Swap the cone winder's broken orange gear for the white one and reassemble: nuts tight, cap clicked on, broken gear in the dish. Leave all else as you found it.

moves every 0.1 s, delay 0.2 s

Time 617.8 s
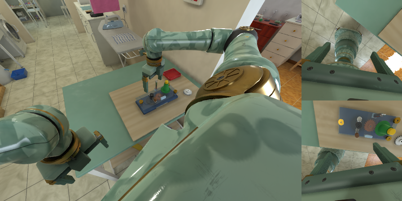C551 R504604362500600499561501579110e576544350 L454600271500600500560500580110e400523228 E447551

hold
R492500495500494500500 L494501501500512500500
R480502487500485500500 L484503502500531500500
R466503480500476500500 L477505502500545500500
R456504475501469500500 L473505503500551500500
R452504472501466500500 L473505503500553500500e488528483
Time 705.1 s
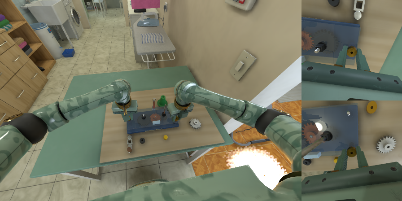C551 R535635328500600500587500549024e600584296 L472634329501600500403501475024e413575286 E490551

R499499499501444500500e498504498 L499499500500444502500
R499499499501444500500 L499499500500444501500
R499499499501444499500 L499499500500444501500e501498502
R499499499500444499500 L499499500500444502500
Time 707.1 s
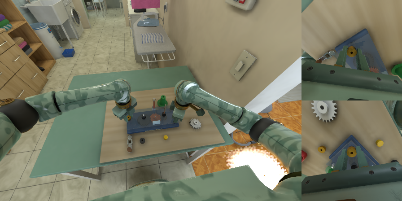C551 R535635327499600500469500405024e597590292 L472634328501600500553500585024e412565291 E490551

hold
R501499499500500499510 L500499500500500501510
R501499499500500499509 L500499500500500501509
R500500500501502500500 L500499500500502500500
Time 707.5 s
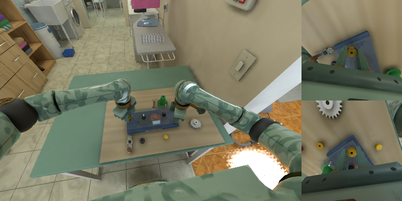C551 R535635327500600500476500403027e597591292 L472634328501600500547500588024e412565291 E490551

R500500500501518500500e499502498 L500499500500518500500
R500499500500539500500 L500500499500540500500
R500499500500552500500 L500500499500553500500
R500500500500556501500e502497502 L500500499499556499500
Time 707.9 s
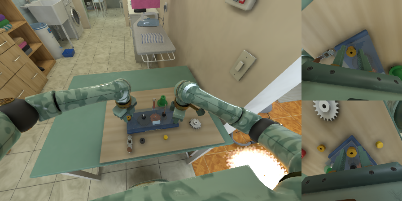C551 R535635327500600500460500408033e597591291 L472634329500600500562500579033e412565291 E490551

R500500499500556501500 L500500500499555499500
R500500499500556500500 L500500499500555500500
R500499500500556500500e501497502 L500499499500556500500
R500499500500556501500 L500500499500556499500
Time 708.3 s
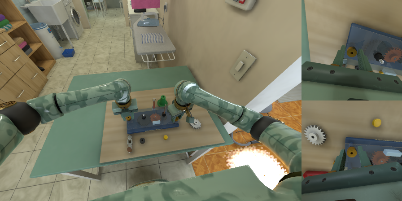C551 R535635327500600500403500474033e598589293 L472634329500600500600500501033e412568290 E490551

R500500499500555501500 L501500500500556499500
R500500499500555500500 L500500500500556500500
R500499500500556500500e501498502 L500499499500555500500
R500499500500556501500 L500499499500555499500
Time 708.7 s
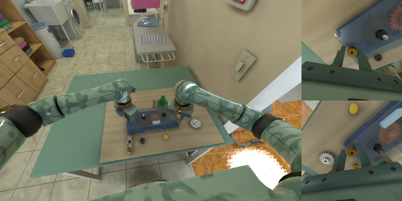C551 R535635327500600500414500552033e599587294 L472634329500600500569500428033e412570289 E490551

R500500499500556501500 L500500500500556500500
R500500500500556500500 L500500500500556500500
R500500500500555500500e500498502 L500500499500556499500
R500499500500556501500 L500500499500556499500
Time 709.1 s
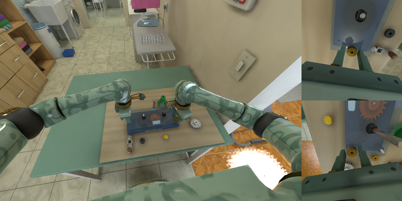C551 R535635327500600500478500598033e599586295 L472634329500600500497500400033e413572288 E490551

R500499499500556501500 L500500499500556500500
R500499500500556501500 L501499500500556500500
R500500499499556501500e500498501 L500499500500556500500
R500499500500556501500 L499500500500556499500
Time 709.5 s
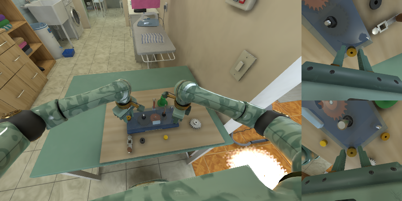C551 R535635327500600500555500583033e600584296 L472634328500600500425500433033e413574287 E490551

R500499499500556500500 L500500499500556499500
R500499500500556500500 L500500499500555499500
R500500500500556501500e500499501 L500500499500556500500
R500500500500555501500 L500499500500556500500
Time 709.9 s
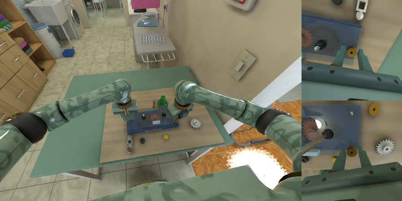C551 R535635328500600500596500527033e600584296 L472634328500600500400500498033e413575287 E490551

R500500499500555501500 L500499500500556499500
R500499499500554501500 L500500500499554499500
R499499499500538500500 L500500499499538500500
R500499500500517500500 L500499499500516500500
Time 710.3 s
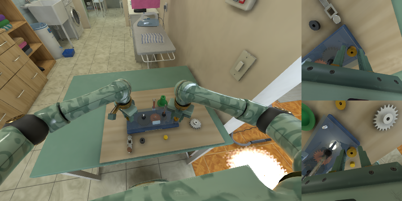C551 R535635328500600500582500442033e601582297 L472634329500600500436500577033e414577286 E490551

R500500500
L500500500
hold
hold
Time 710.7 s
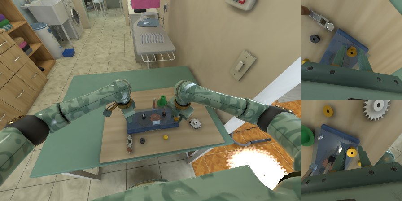C551 R535635328500600500572500431033e601582297 L472634329500600500448500585033e414577286 E490551

R500499499500499500467 L500499499500500500467
hold
R500499499500500500500
hold
R500499500500492500500 L500499499500492500500e501503498
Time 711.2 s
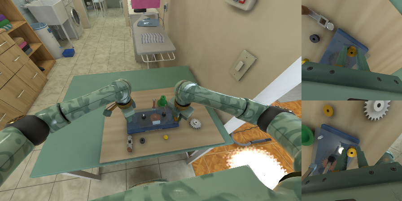C551 R535635327500600500572500431024e601582297 L472634328500600500447500585024e414577286 E490551

R500499500500471500500e499504497 L500499499500471500500
R500499500500453500500 L500499499500453500500
R500499500500446499500 L500499499500445501500
R500499500500444499500 L500499500500444501500
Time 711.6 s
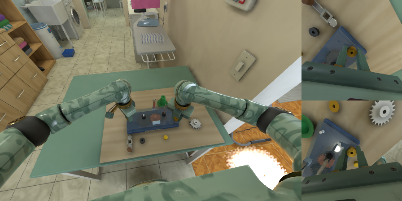C551 R535635328499600500592500461024e601583296 L472634329500600500421500561024e414578285 E490551

R500499500500444499500e498504498 L500499500500444501500
R500499500500444499500 L500499500500444502500
R500499500500444499500 L500499500500445502500
R500499500501444499500 L500499500500445502500
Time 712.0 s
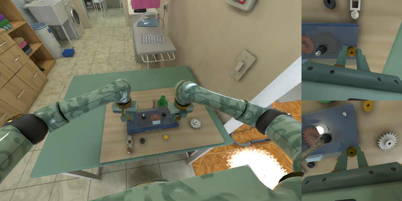C551 R535635328499600500595501530024e600584296 L472634329501600500400501494024e413576286 E490551

R500499500501444499500e498505498 L500499500500444502500
R500499500501445499500 L500499500500444502500
R500499499501444499500 L500499500500444502500
R500499499501444499500 L500499500500444501500e501497502
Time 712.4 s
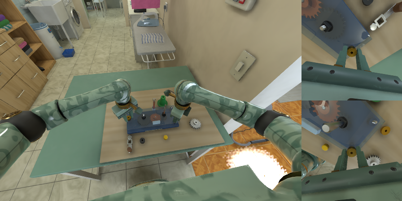C551 R535635328499600499544501590024e600585295 L472634329501600500435500424024e413574287 E490551

R500499499501444499500 L500499500500444501500
R500499500501444499500e497505498 L500499500500444501500
R500499500501444499500 L500499501500444501500
R500499500501444499500 L500499501500444501500
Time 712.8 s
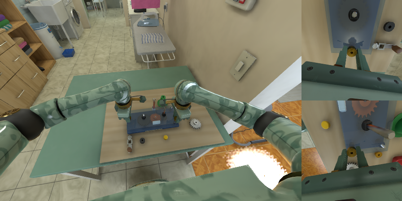C551 R535635328500600499457501590024e599586294 L472634328501600500519500402024e412572288 E490551

R500499499500444499500e498504497 L500499501500445501500
R500499499500444500500 L500499501500444501500
R500499499500445500500 L500499501500444501500
R500499499500444499500 L500499501500444501500
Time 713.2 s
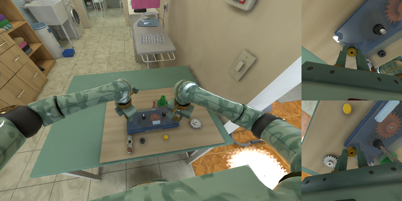C551 R535635328500600500405500531024e598588293 L472634328500600500584500446024e412569289 E490551

R500499499500444499500e498505497 L500499501500445501500
R500499500500445499500 L500499501500445501500
R500499500500445499500 L500499501500444501500
R500499500501444499500 L500499501501444502500e501496502
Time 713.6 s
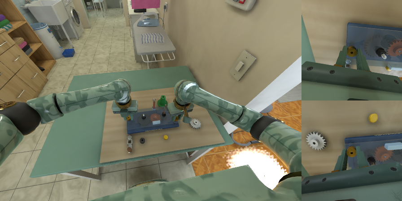C551 R535635328500600500412500453024e598590292 L472634328501600499597499523024e412567290 E490551

R500499500501444499500 L500498501500444502500
R500499500501452499500e498504497 L500498501500452501500
R500499500501473499500 L500499501500473501500
hold
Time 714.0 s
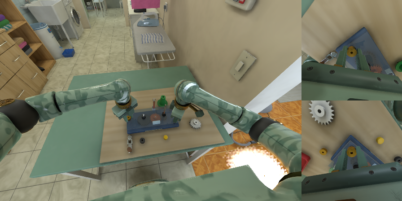C551 R535635328499600500469500405024e597591292 L472634328501600500554500584024e412565291 E490551

L500499501500499501500
hold
hold
L500500500500500500500
hold
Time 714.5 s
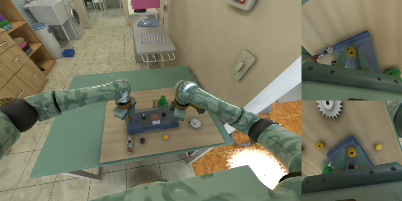C551 R535635328500600500476500403024e597591291 L472634328501600500547500588024e412565291 E490551

hold
hold
L500500500500500500500
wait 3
R500499500501500500510 L500500500500500500510
R500499500501500500509 L500500500500500500509
hold
R501500499 L500499499
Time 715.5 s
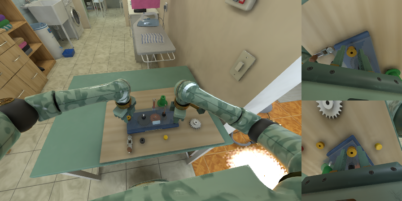C551 R535635328499600500476500403033e597591291 L472634328501600500547500589033e412565291 E490551

R501500499500502500500 L500499499500503500500
R500500500500520500500 L500499500500521500500
R500500500500541500500 L500499501500542500500
R500500500500553500500 L500499500500553500500
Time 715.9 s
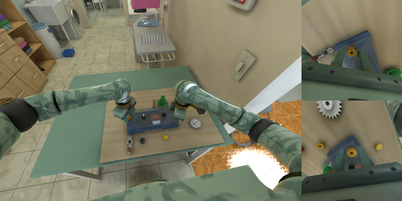C551 R535635328500600500472500404033e597591291 L472634328501600500551500586033e412565291 E490551

R500499499500556501500e501497502 L500499500500556500500
R500499499500556501500 L500499499500556500500
R500499499500555501500 L500500499500556499500
R500500500500556500500e501497502 L500500499500556499500
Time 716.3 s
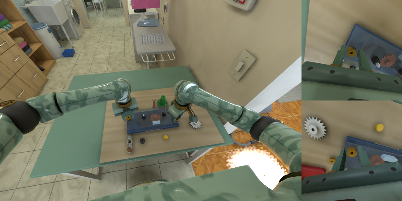C551 R535635327500600500410500457033e598589293 L472634329500600500598500519033e412567290 E490551

R500500500500556500500 L500500499500556500500
R500500499500555501500 L500499500500555500500
R500499499500555501500 L500500500499555500500
R500499500500556501500e501498502 L500500499499556500500
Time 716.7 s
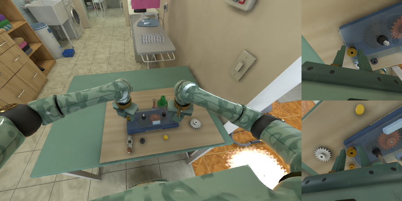C551 R535635328500600500406500535033e599588294 L472634329500600500582500442033e412569289 E490551

R500499500500556500500 L500500499500556499500
R500500499499556500500 L500499500500556499500
R500499499500556501500e501497502 L500499500500556499500
R500500500500555501500 L500500499500556499500
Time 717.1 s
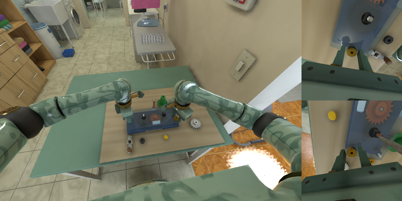C551 R535635327501600500461500592033e599586295 L472634329500600500514500401033e413571288 E490551

R500500500500555501500 L500500499500555500500
R499499500500556500500 L500500500500555500500
R499499499500556500500e500498501 L500500500500556499500
R500500499500556501500 L500500499500556499500
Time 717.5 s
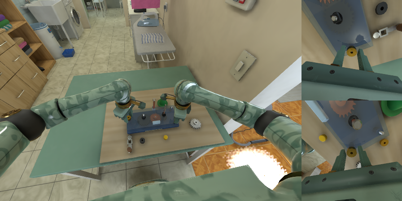C551 R535635328500600500539500592033e600584296 L472634329500600500439500421033e413573288 E490551

R500500499500556501500 L500499499500556499500
R501499500500556501500 L501499499500556499500
R500499500500555501500e501498501 L500500499500555499500
R500500499500555501500 L500500499500555499500
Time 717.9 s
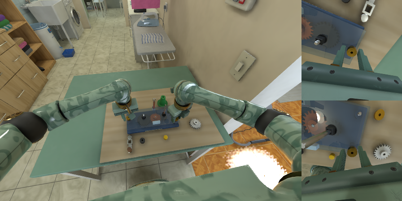C551 R535635328500600500594500535033e600583296 L472634329500600500401500490033e413575287 E490551

R500500499500555501500 L500499500500556500500
R500499500500556500500 L500500500500556500500
R499499500499554501500e499499502 L500500500500553499500
R499499499500536501500 L500500499500535499500
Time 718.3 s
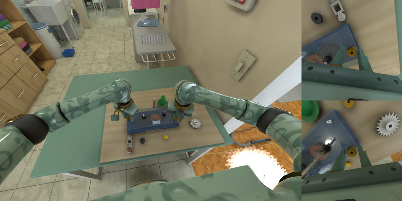C551 R535635328500600500590500457033e601582297 L472634329500600500424500565033e414577286 E490551

R500500499 L500499499500515500500
R501500499500502500500
R500500500
hold
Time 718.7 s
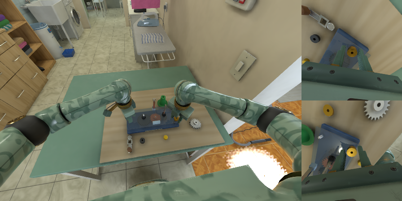C551 R535635327500600500572501431033e601582297 L472634328500600500448500585033e414578286 E490551

R500499500500500500467 L499500500500500500467
hold
hold
hold
